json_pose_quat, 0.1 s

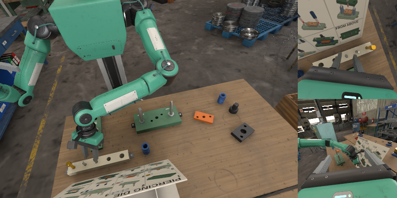R 500 -274 418, 37 91 -16, 93 -38 2, 110. L 667 -98 94, 34 -20 -92, -49 -87 0, 36. Base. Camera 963 132 697, -67 9 -74, 21 97 -8
{"right": {"position": [0.500, -0.274, 0.418], "rotation": [0.356, -0.629, -0.430, -0.541], "gripper": 0.110}, "left": {"position": [0.667, -0.098, 0.094], "rotation": [0.052, 0.947, -0.250, 0.196], "gripper": 0.036}, "base": [0.000, 0.000, 0.000]}

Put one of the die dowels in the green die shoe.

{"right": {"rotation": [0.355, -0.629, -0.431, -0.541]}, "left": {"position": [0.666, -0.097, 0.088], "rotation": [0.051, 0.945, -0.254, 0.199]}}
